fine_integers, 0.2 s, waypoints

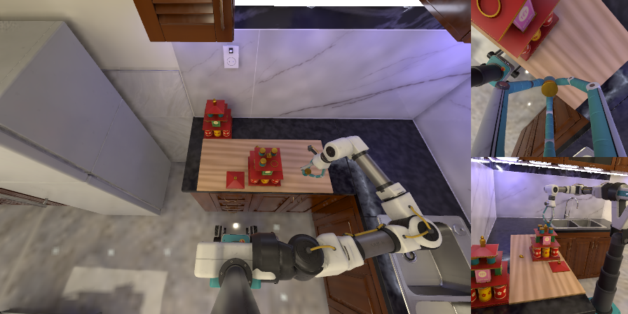R 435 -398 206, 7 7 -100, 20 -98 -5, 28, tips 0 -20 198, 18 10 199, -19 11 199. Base. Camera 39 -11 1133, 46 2 -89, 2 -100 -1
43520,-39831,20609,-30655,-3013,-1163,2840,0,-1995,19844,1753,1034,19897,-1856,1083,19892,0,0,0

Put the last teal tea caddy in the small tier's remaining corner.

45248,-33145,23443,-29897,-7025,-1623,1383,0,-820,19526,73,81,19277,-208,119,19333,0,-13,-1
